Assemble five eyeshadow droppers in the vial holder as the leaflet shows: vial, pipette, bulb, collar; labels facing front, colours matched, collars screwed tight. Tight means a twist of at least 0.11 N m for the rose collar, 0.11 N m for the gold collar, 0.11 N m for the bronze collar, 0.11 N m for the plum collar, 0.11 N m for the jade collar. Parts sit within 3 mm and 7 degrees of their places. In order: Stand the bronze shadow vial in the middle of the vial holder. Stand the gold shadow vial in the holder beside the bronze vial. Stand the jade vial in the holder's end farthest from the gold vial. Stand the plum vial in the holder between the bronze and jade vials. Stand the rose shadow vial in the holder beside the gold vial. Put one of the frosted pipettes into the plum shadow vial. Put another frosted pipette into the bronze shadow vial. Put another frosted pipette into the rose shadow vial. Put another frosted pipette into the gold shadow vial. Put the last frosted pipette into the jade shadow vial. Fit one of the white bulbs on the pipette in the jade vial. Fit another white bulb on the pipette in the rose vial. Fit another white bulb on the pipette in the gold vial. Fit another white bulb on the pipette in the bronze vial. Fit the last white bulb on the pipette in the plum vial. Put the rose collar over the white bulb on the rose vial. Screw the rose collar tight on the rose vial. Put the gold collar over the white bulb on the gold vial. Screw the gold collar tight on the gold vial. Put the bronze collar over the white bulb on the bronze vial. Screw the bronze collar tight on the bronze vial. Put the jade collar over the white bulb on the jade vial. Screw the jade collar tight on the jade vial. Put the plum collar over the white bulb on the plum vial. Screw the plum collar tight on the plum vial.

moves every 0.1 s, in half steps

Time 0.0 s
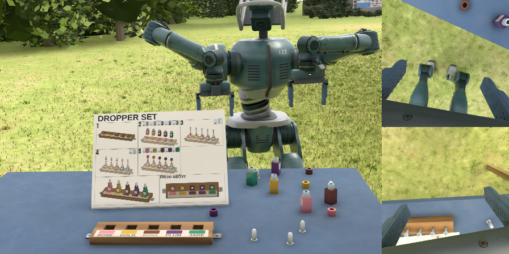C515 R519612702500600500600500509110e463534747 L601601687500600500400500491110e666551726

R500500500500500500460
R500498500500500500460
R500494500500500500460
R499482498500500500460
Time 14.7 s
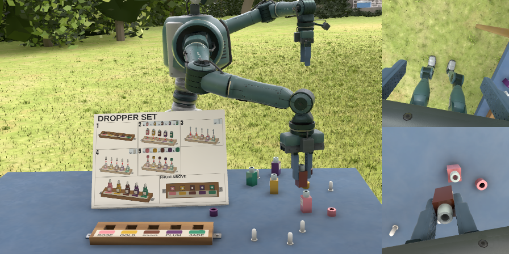C515 R571628574500600500599500516025e506558604 L612571745500600500492500400110e584520815

R397504446500560500500e487334490
R395502453500566500500
R393500454500568500500
R390500459500568500500
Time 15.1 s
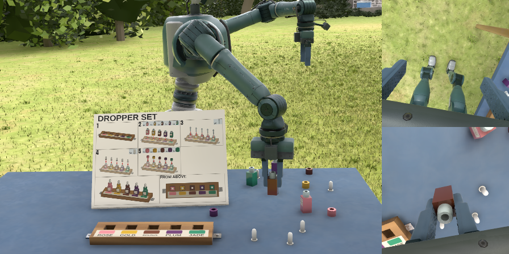C515 R549629564500600500595500469025e505530603 L612571745500600500492500400110e584520815

R388500463500568500500
R388502469500568500500
R387504472500568500500
R386506473500566500500e491484505
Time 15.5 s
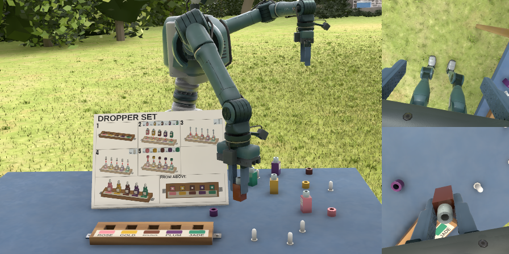C515 R528630558500600500573500431025e502522605 L612571745500600500492500400110e584520815

R383506476501566502500
R381508480501564502500
R382514484500560500500
R379518487500556500500
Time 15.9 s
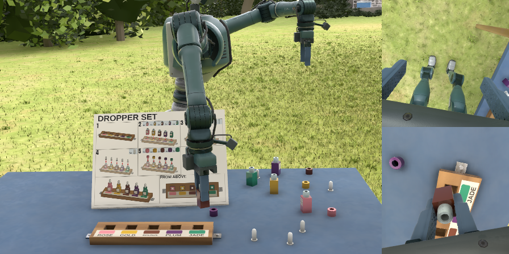C515 R500632553500600500529500404025e498522606 L612571745500600500492500400110e584520815

R377522491500552500500
R377528494500546500500
R384534496500538500500
R411534497498526501500
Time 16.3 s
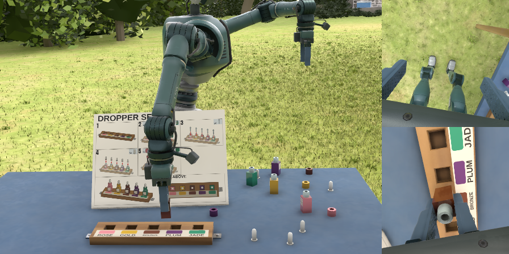C515 R476638552500600500498500400025e494530604 L612571745500600500492500400110e584520815

R443530498500516503500
R472520498500508503500
R490512498
hold
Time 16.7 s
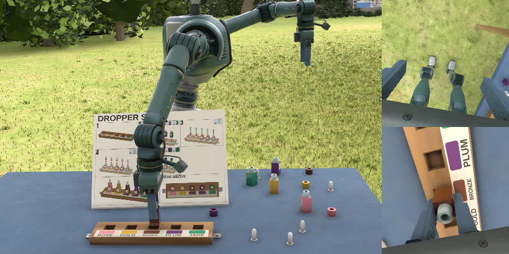C515 R471642552499600500493500400025e494537603 L612571745500600500492500400110e584520815

hold
hold
R498498501
R497500503
R495502504
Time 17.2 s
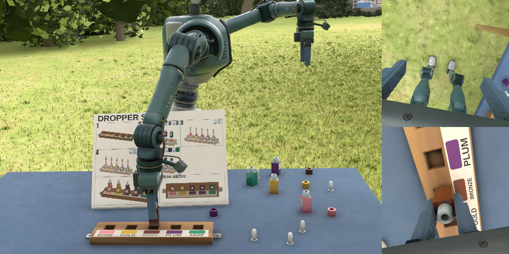C515 R470642552499600500493500400025e494537603 L612571745500600500492500400110e584520815

R494506505
R494508505500502497500
R495508504
R498510501
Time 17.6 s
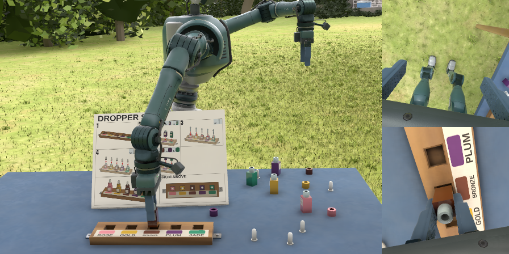C515 R469643553501600500492500400025e494538603 L612571745500600500492500400110e584520815

R501512502
R501512502
R500510500
R500512500
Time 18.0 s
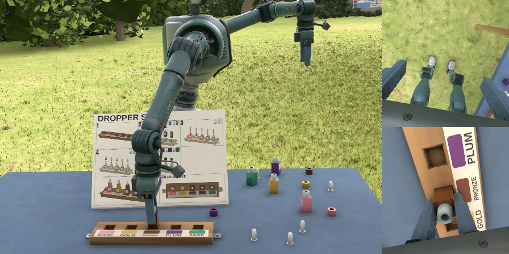C515 R469646553500600500492500400025e495541603 L612571745500600500492500400110e584520815

R500512500
R500512500
R500510500
R500508500
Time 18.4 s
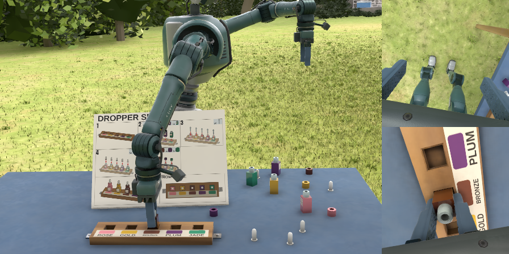C515 R469648553500600500492500400025e496544603 L612571745500600500492500400110e584520815

hold
hold
R500500500500500500513
hold
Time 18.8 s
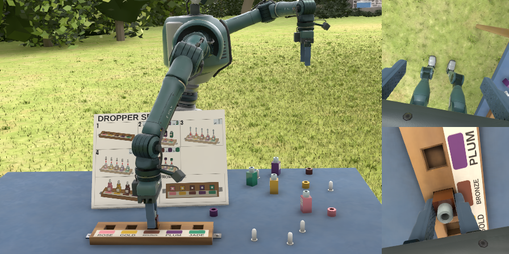C515 R469649553500600500492500400033e496544603 L612571745500600500492500400110e584520815

hold
hold
R500496500500500500506
R500476500
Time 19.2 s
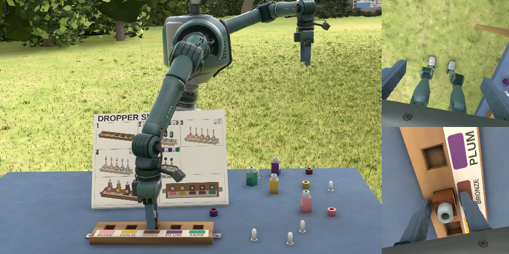C515 R469648553500600500492500400044e496544603 L612571745500600500492500400110e584520815

R500452500
R501432502500498500500e484428509
R508426506500496500500e491422511
R521436516500492500500
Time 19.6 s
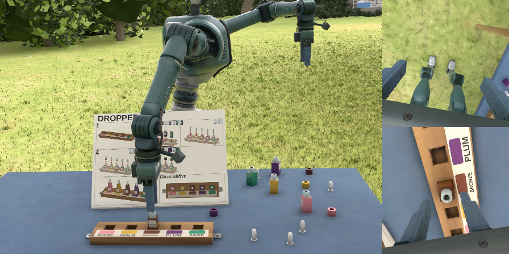C515 R470634554500600499494500400044e493531604 L612571745500600500492500400110e584520815

R539454528500486497500
R564472545500478494500
R584482560500468494500
R596492571502460493500
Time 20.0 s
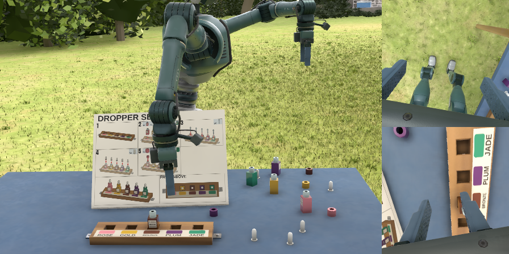C515 R485629564504600500513499401044e493516608 L612571745500600500492500400110e584520815

R601498574502454493500
R604500574504448492500
R603498573505446491500
R601498574506444492500
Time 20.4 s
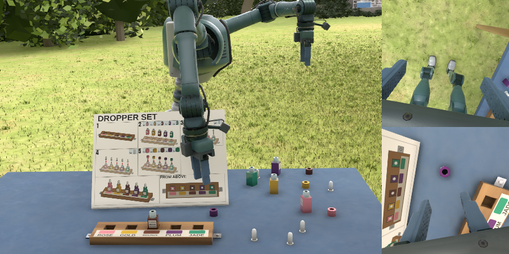C515 R506628579509600505548500412044e496508611 L612571745500600500492500400110e584520815

R600500573506442492500
R600500573506442492500
R600500573508444494500
R603500576508444494500
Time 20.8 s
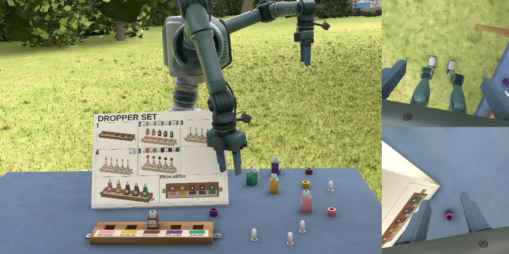C515 R528628594510599513580500440044e502505612 L612571745500600500492500400110e584520815

R603500576509446495500
R604498574509450495500
R604500574509454495500
R599508571507462496500e561520498
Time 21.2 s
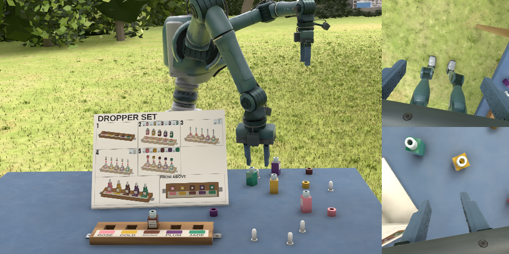C515 R549628610506597522596500472044e513507611 L612571745500600500492500400110e584520815

R587518563506470498500e564528498
R563526544504480499500
R537530526503488497500
R517526511502494499500
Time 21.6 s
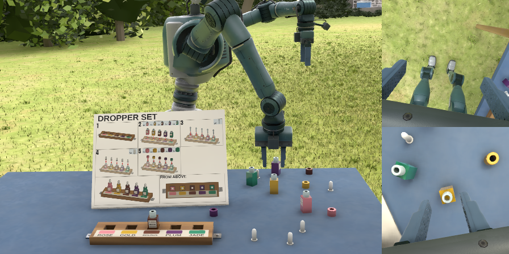C515 R560634618504597525599500485044e523514610 L612571745500600500492500400110e584520815

R508520504
R503510500
R500504500
hold
hold
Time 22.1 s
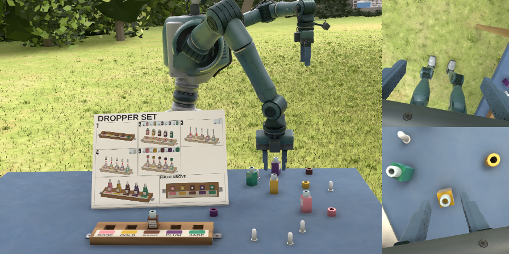C515 R561636618503597525599500486044e525516610 L612571745500600500492500400110e584520815

R497520500
R497542500
R496552498
R499550498
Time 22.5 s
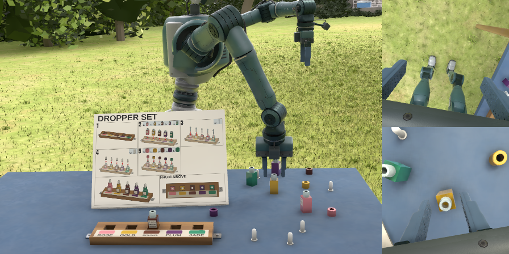C515 R560643618503597526599500486044e526522608 L612571745500600500492500400110e584520815

R497540500
R500530500
R500516500
hold
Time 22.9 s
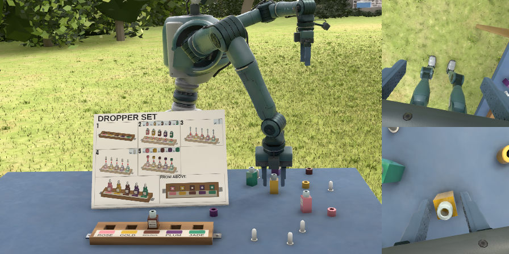C515 R560649618503597526599500486044e527528607 L612571745500600500492500400110e584520815

hold
R500498500500498500472
hold
hold
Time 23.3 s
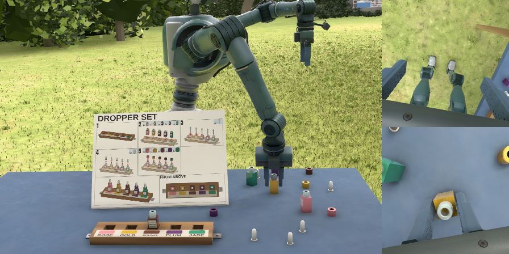C515 R560649618503597525599500487027e527528607 L612571745500600500492500400110e584520815

hold
hold
hold
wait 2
R501478502500506500500
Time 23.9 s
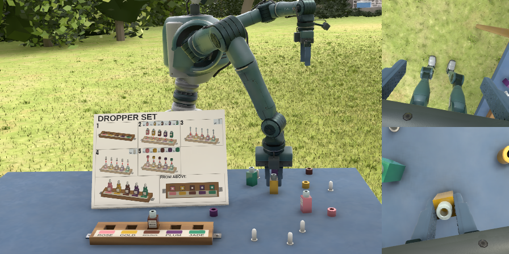C515 R560649618503597525599500486025e527528607 L612571745500600500492500400110e584520815

R500450500500512500500
R493422495500526500500e476424515
R482406491500540500500e464410522
R470406483500552500500e452408527
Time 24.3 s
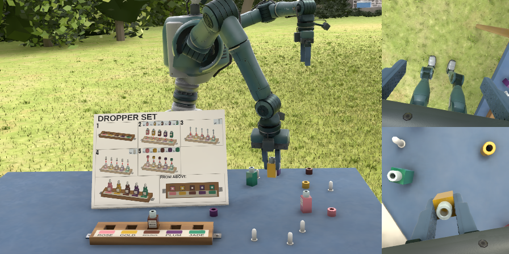C515 R559635617508597524595500469025e522514610 L612571745500600500492500400110e584520815

R458418475503558500500e444420529
R445438465503564500500e440438525
R435458460500566500500e437454521
R430474457500572500500e440468516
